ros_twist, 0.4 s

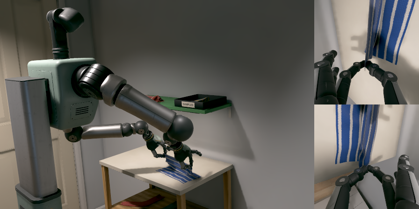R 601 -191 82, 59 6 -81, 80 10 59, 0, tips 0 -6 144, 23 84 143, 0 6 148, -23 77 145. L 627 32 84, 58 -6 -81, -80 8 -59, 0, tips 0 5 144, 23 -77 145, 0 -6 148, -23 -77 145. Base. Camera -576 -1282 701, 66 73 -18, 74 -67 -6

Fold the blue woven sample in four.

right_twist: {linear: {x: -0.056, y: 0.006, z: -0.039}, angular: {x: -0.01, y: 0.13, z: 0.00}}
right_gripper: {position: 0.000}
right_thumb: {thumb_x: 0.000, thumb_y: 0.000, thumb_z: 0.000}
right_index: {index_x: 0.000, index_y: 0.000, index_z: 0.000}
right_middle: {middle_x: 0.000, middle_y: 0.000, middle_z: 0.000}
right_ring: {ring_x: 0.000, ring_y: 0.000, ring_z: 0.000}
left_twist: {linear: {x: -0.055, y: 0.005, z: -0.038}, angular: {x: 0.02, y: 0.14, z: 0.00}}
left_gripper: {position: 0.000}
left_thumb: {thumb_x: 0.000, thumb_y: 0.000, thumb_z: 0.000}
left_index: {index_x: 0.000, index_y: 0.000, index_z: 0.000}
left_middle: {middle_x: 0.000, middle_y: 0.000, middle_z: 0.000}
left_ring: {ring_x: 0.000, ring_y: 0.000, ring_z: 0.000}
cmd_vel: {linear: {x: 0.000, y: 0.000}, angular: {z: 0.000}}
